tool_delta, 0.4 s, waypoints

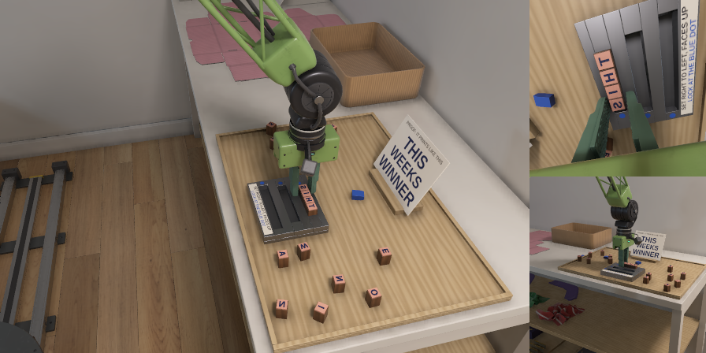R 72 622 676, 0 100 0, -97 0 -24, 25. Camera 651, 0 65 76, 100 1 0

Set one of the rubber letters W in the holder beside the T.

R499500496500500500507
